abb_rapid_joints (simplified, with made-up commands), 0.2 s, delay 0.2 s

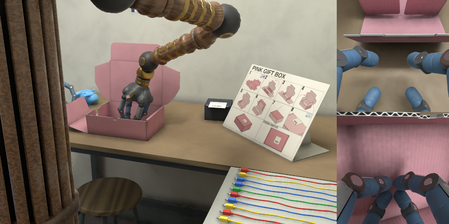R joints 31 77 -116 95 83 -47 19, 628 6 44, -2 34 -94, 70 68 23, 12, tips 0 -16 179, 16 0 179, 0 16 179, -15 0 179. L joints 70 42 -73 79 84 -91 48, 647 342 70, 1 -70 -71, -70 -52 49, 65, tips 0 42 179, 43 0 179, 0 -42 179, -43 0 179. Torso joints 431. Base. Camera -822 -729 626, 89 34 -32, 35 -94 -1
T_ROB_R: MoveAbsJ [30.8,77.4,-116.5,95.3,83.3,-47.2,19.5], v10, fine, tool0;
T_ROB_R: g_MoveTo 11.8;
T_ROB_R: Set_thumb [0.0,-15.7,178.6];
T_ROB_R: Set_index [15.8,-0.1,178.6];
T_ROB_R: Set_middle [0.3,15.7,179.2];
T_ROB_R: Set_ring [-15.2,0.0,178.9];
T_ROB_L: MoveAbsJ [69.5,41.7,-72.5,79.4,83.8,-91.2,48.2], v10, fine, tool0;
T_ROB_L: g_MoveTo 65.0;
T_ROB_L: Set_thumb [0.0,42.5,178.7];
T_ROB_L: Set_index [42.8,0.4,178.5];
T_ROB_L: Set_middle [-0.4,-42.2,178.6];
T_ROB_L: Set_ring [-42.8,0.2,178.6];
Set_torso [430.9];
Set_base [0.0,0.0,0.0];

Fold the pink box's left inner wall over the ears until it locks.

T_ROB_R: MoveAbsJ [30.7,75.2,-118.3,92.6,82.8,-45.2,17.5], v60, fine, tool0;
T_ROB_R: Set_thumb [0.0,-15.9,178.7];
T_ROB_R: Set_index [16.0,-0.1,178.9];
T_ROB_R: Set_middle [0.3,15.5,179.2];
T_ROB_R: Set_ring [-15.6,0.0,179.1];
T_ROB_L: MoveAbsJ [65.0,37.4,-68.4,68.1,92.2,-90.5,38.4], v300, fine, tool0;
T_ROB_L: Set_thumb [0.0,43.1,178.7];
T_ROB_L: Set_index [42.7,0.5,178.6];
T_ROB_L: Set_middle [-0.4,-42.7,178.6];
T_ROB_L: Set_ring [-42.9,0.3,179.1];
